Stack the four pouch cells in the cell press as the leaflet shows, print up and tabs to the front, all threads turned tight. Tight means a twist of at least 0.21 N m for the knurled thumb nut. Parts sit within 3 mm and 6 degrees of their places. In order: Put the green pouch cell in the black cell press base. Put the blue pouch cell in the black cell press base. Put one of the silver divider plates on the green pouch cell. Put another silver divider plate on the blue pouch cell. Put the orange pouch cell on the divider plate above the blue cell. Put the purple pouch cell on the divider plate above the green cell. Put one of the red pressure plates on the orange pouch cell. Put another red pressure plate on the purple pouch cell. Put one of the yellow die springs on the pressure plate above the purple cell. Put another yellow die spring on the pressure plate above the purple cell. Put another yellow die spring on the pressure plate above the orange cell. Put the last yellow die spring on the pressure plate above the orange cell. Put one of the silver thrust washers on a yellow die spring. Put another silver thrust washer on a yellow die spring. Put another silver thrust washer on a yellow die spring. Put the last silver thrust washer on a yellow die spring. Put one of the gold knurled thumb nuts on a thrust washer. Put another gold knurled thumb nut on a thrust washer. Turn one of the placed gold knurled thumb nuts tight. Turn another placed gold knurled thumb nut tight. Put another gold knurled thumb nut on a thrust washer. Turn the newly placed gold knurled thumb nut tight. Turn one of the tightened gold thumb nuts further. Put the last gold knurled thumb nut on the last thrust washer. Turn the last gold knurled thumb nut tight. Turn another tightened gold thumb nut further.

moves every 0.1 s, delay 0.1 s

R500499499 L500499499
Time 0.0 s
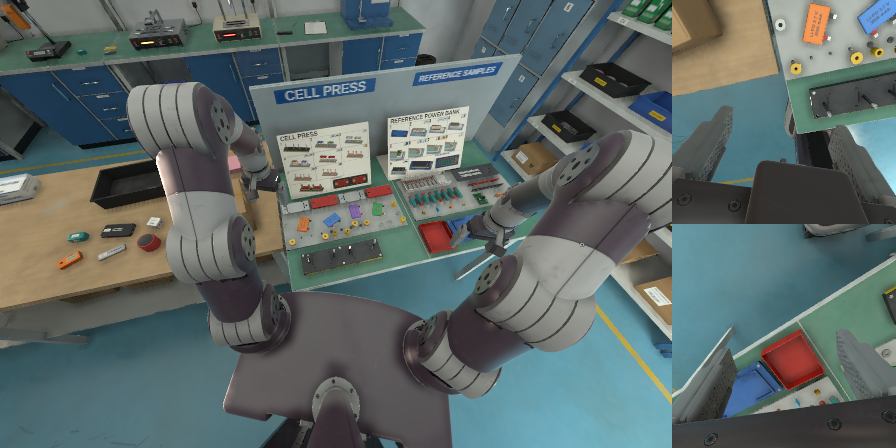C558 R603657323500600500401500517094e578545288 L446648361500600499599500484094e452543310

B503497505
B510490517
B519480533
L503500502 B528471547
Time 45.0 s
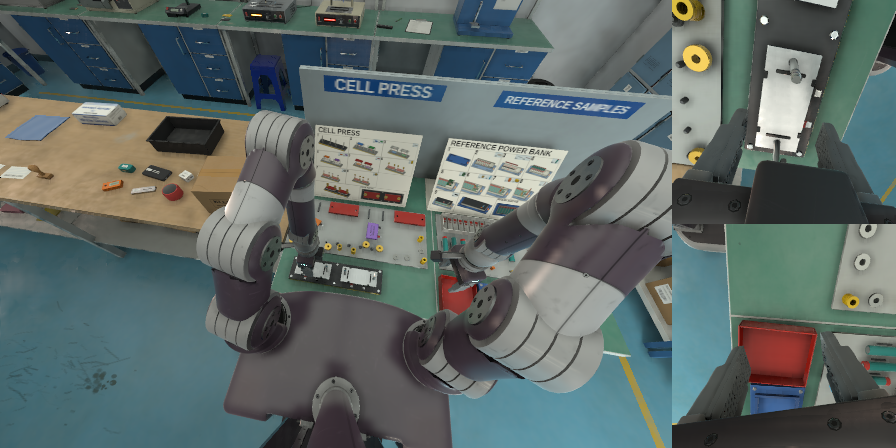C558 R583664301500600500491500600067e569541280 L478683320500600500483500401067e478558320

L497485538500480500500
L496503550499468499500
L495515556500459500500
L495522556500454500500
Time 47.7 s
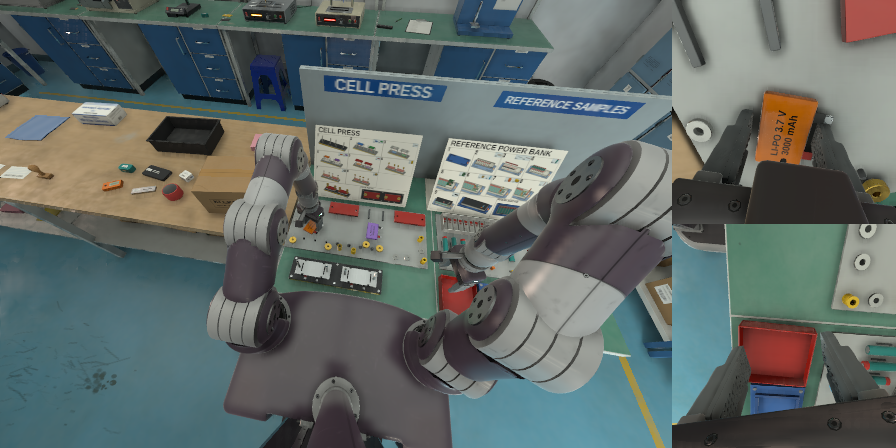C558 R583664301500600500491500600067e570541280 L476702370500600500585500447058e470581340

hold
L500500499500500500504
hold
hold
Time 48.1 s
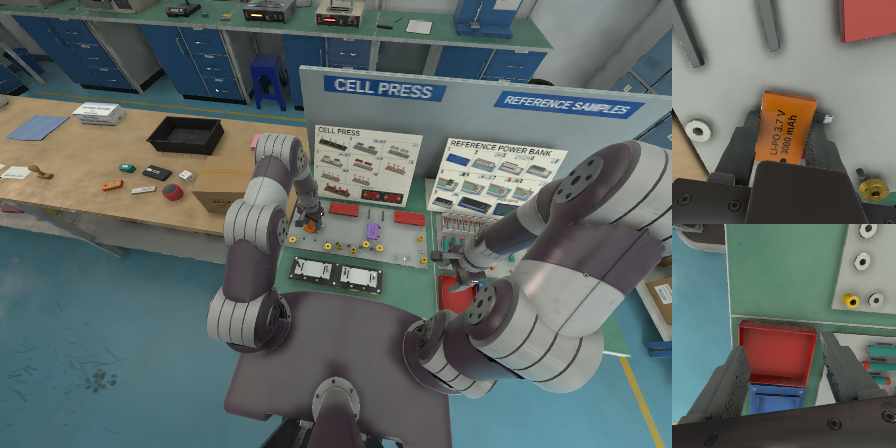C558 R583664301500600500491500600067e569541280 L476702370500600499585500448047e470581340

hold
hold
L499499499500500500513
hold
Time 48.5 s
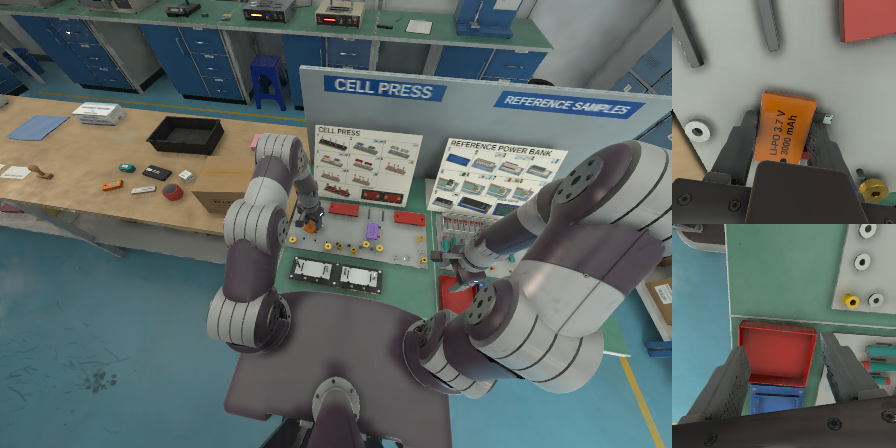C558 R583664301500600500491500600067e569541279 L476702370500600499585500448061e470581340

hold
hold
L500499500
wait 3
L500493499
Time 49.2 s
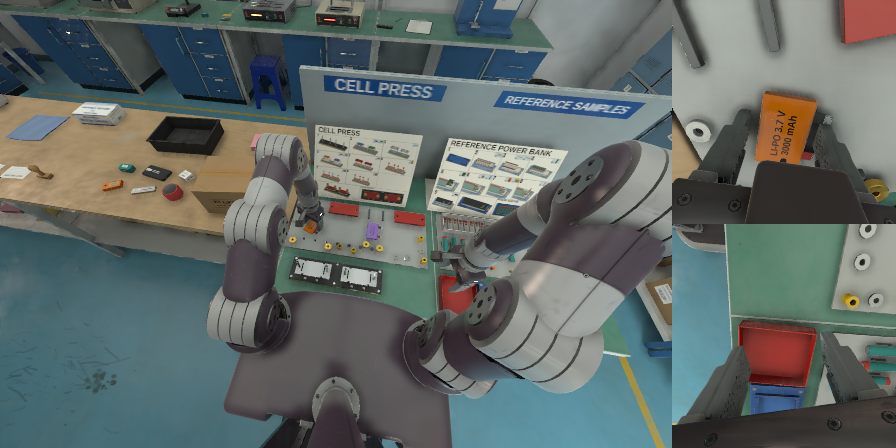C558 R583664301500600500491500600067e569541279 L476702370500600499585500447062e470581340

L500486499
L499479499
L499477499500500500496
L499487498500500500500
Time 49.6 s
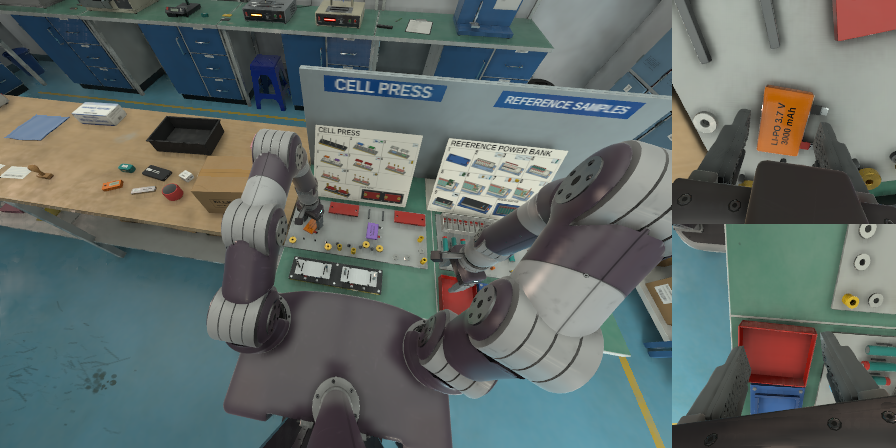C558 R583664301500600500491500600067e569541279 L476697370500600500585500447062e470577338

L499499498
L499503499
L499501499501500500500
hold
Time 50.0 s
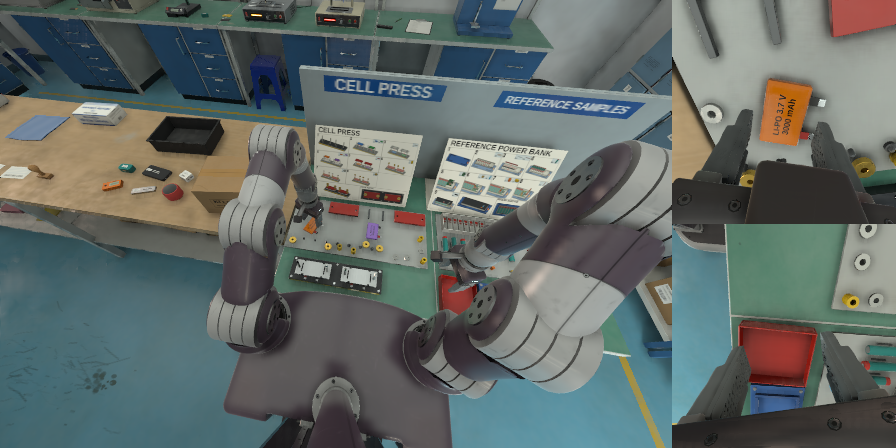C558 R583664301500600500491500600067e569541280 L475694370500600500585500447058e470575337

L500499499
hold
hold
hold
L500506499
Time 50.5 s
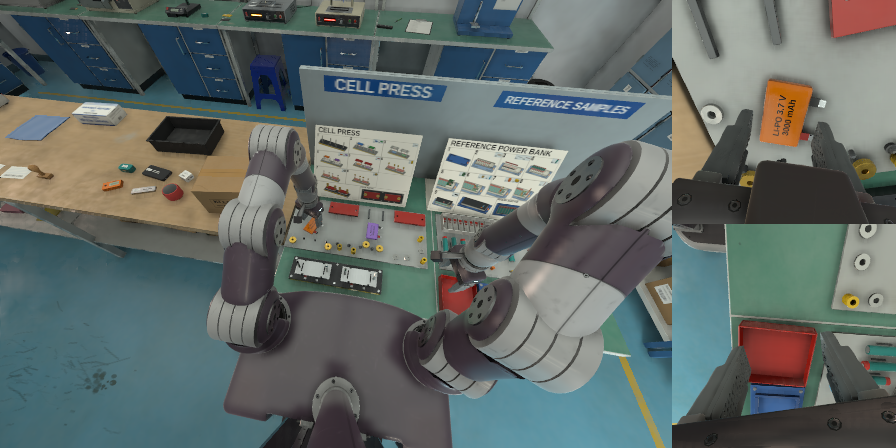C558 R583664301500600500491500600067e569541280 L475694370500600500585500447058e470575337

L500512500500499500500
L500515500
L500514500500500499500
L500511499
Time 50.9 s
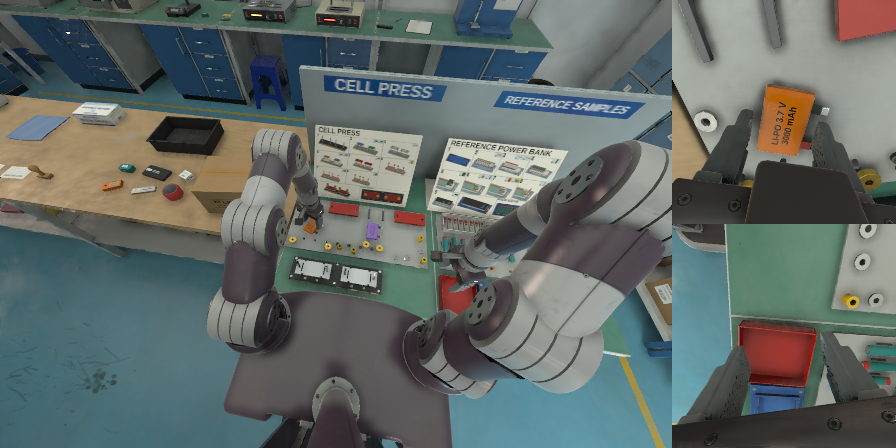C558 R583664301500600500491500600067e569541279 L476699370500600500586500448058e470579339

L499506499500500500500
hold
hold
hold
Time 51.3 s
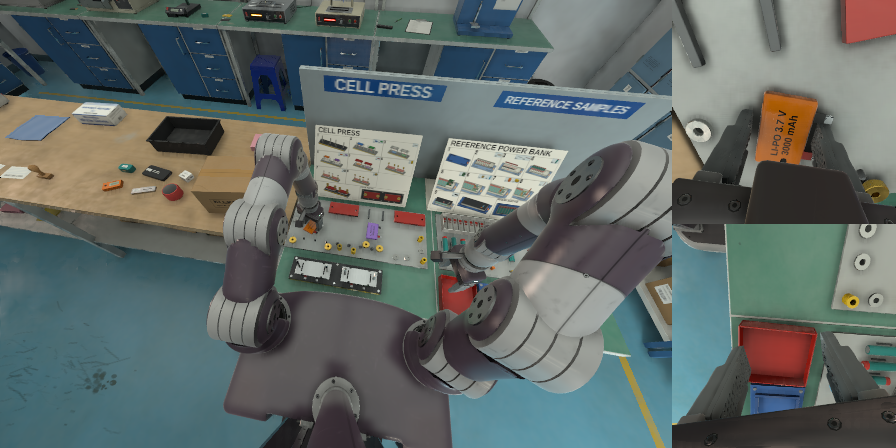C558 R583664301500600500491500600067e569541280 L475702370500600500585500448058e470581340

L500501499500500500485
hold
hold
L499501499500500500496
hold
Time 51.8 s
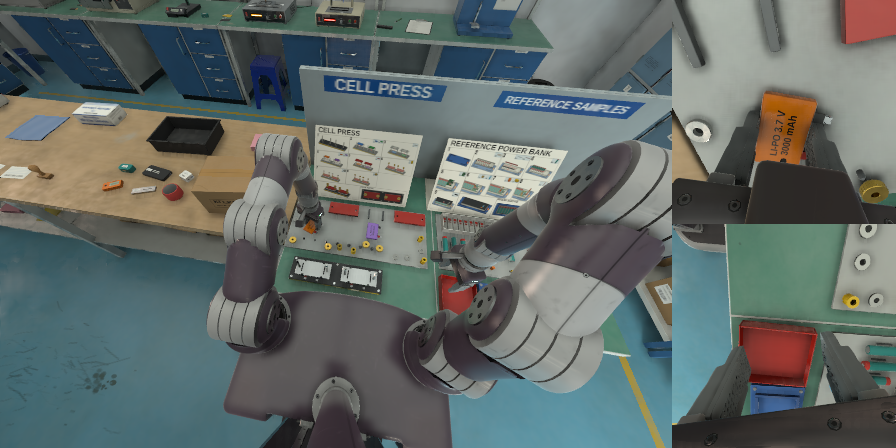C558 R583664301500600500491500600067e569541280 L476702370500600500585500448045e470581340

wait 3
L499495498
L499488498
L500479499
L501474497500502500500
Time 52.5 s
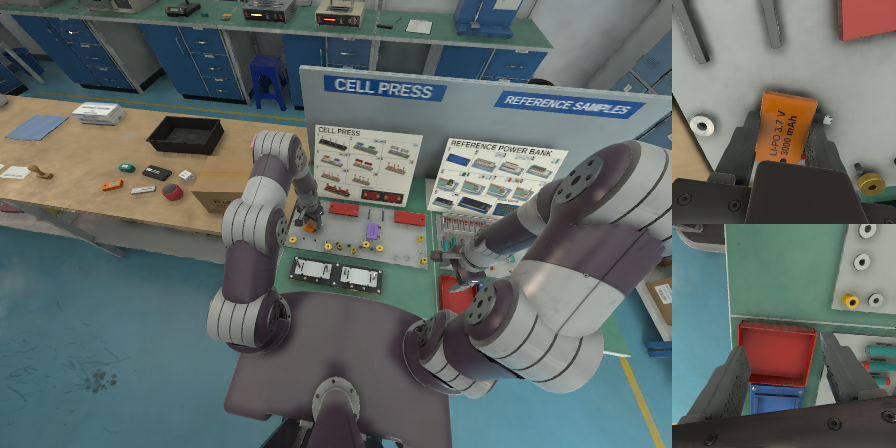C558 R583664301500600500491500600067e570541279 L475699370500600500585500448045e470579339

L505474484499511500500
L510477471499522499500
L512484463498532499500
L512492459497540499500
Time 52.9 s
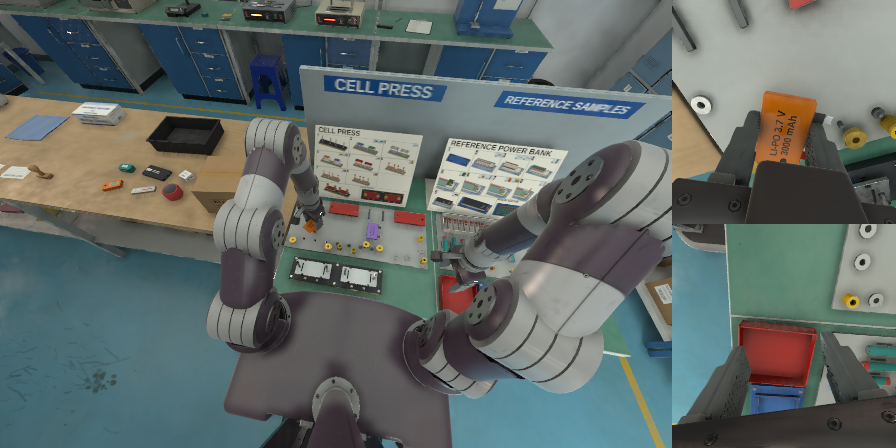C558 R583664301500600500491500600067e569541279 L478689362501600500571499430045e471569333

L509498459497543499500
L505501459497543500500
L501503455497542500500
L498505451497539500500
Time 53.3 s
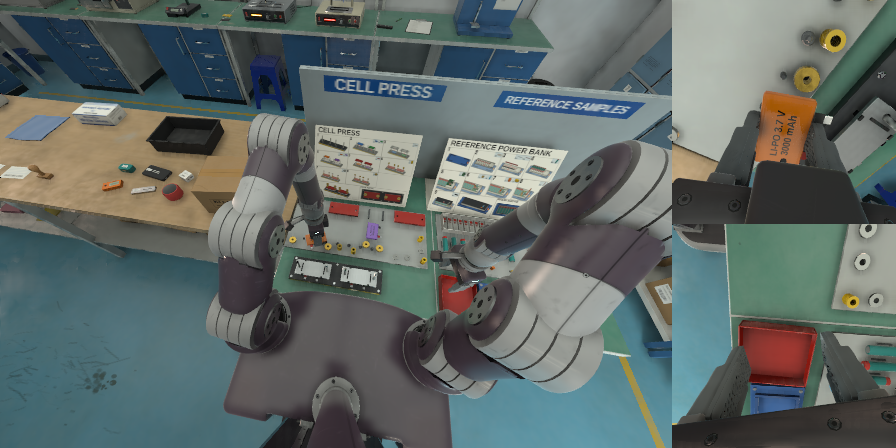C558 R583664301500600500491500600067e569541280 L482688344500600495515495401045e475564328

L495506451498525501500
L493507455499511501500e508502497
L493506465
L495504475
